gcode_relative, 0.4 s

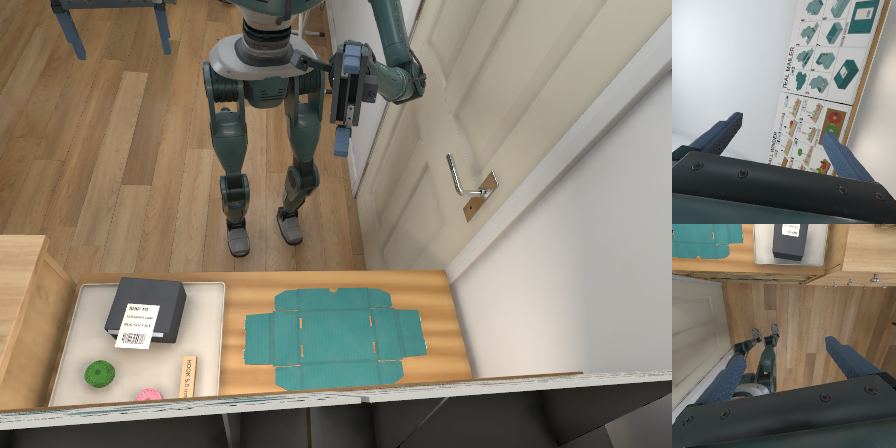R 357 -322 464, 0 0 -100, 0 -100 0, 110. L 596 -48 509, 86 -42 29, 30 -5 -95, 110. Base. Camera 973 -262 875, -47 31 -83, 33 93 16

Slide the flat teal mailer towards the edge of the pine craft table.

T2 G91 G1 X16.4 Y52.2 Z-68.2 A-49.7 B36.7 C-12.1 S110.0
